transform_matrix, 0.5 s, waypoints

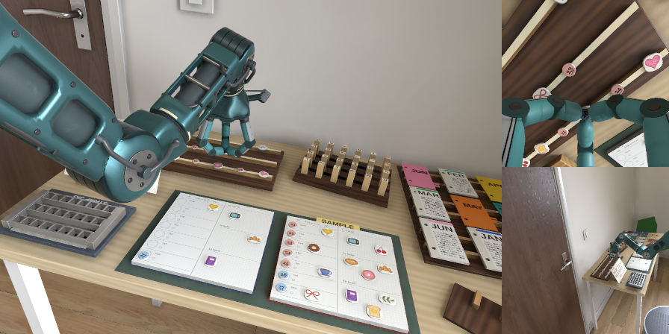R 574 -140 49, 1 0 -100, -97 -24 -1, 10, tips 0 -13 136, 11 7 136, -12 7 136. Base. Camera -62 -282 410, 85 11 -51, 18 -98 8
matrix: 0.241 -0.970 0.010 0.574 -0.971 -0.241 -0.001 -0.140 0.003 -0.010 -1.000 0.049; gripper: 0.010; thumb: 0.000 -0.013 0.136; index: 0.011 0.007 0.136; middle: -0.012 0.007 0.136
base: 0.000 0.000 0.000

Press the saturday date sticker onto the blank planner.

matrix: 0.191 -0.982 0.001 0.459 -0.982 -0.191 0.001 -0.118 0.000 -0.001 -1.000 0.047; gripper: 0.000; thumb: 0.000 -0.011 0.134; index: 0.008 0.004 0.132; middle: -0.007 0.003 0.132
